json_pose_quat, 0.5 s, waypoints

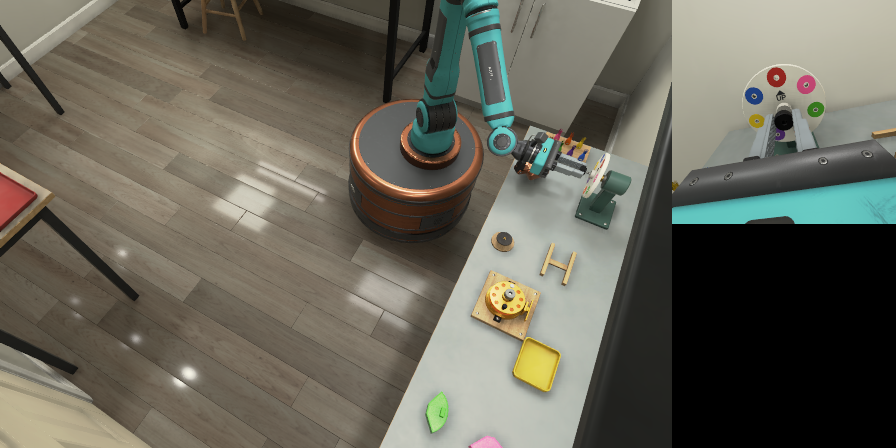R 559 -341 935, 100 -6 0, -6 -100 1, 24. Base. Camera 330 -1342 1952, -26 46 -85, 89 45 -3
{"arm": {"position": [0.559, -0.341, 0.935], "rotation": [0.024, 0.707, -0.016, 0.707], "gripper": 0.024}, "base": [0.000, 0.000, 0.000]}

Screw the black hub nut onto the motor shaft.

{"arm": {"position": [0.572, -0.342, 0.935], "gripper": 0.001}}
